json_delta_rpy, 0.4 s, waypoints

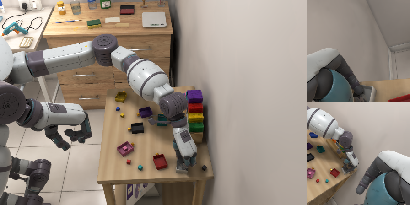R 545 -315 1208, 0 1 -100, 91 42 0, 11, tips 21 35 153, 23 80 154, 9 54 92. L 887 -141 834, 0 0 -100, -48 88 0, 0, tips 21 -44 153, 24 -73 155, 9 -54 93. Base. Camera 744 -831 1834, 3 72 -69, 100 -5 -1

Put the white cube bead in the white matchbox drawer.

{"right": {"position": {"x": -0.2, "y": 0.0, "z": 0.1}, "thumb": {"thumb_x": 0.1, "thumb_y": -0.4, "thumb_z": 0.0}, "index": {"index_x": -0.1, "index_y": 0.2, "index_z": 0.0}, "middle": {"middle_x": 0.0, "middle_y": 0.0, "middle_z": -0.3}}, "left": {"position": {"x": 2.0, "y": 0.3, "z": -2.6}, "rotation": {"roll": -0.2, "pitch": 0.0, "yaw": 4.8}, "thumb": {"thumb_x": -0.1, "thumb_y": -1.8, "thumb_z": -0.1}, "index": {"index_x": -0.6, "index_y": 0.2, "index_z": 0.0}, "middle": {"middle_x": 0.0, "middle_y": 0.0, "middle_z": -2.0}}, "base": {"forward": 0.0, "left": 0.1, "turn_left": 0.0}}
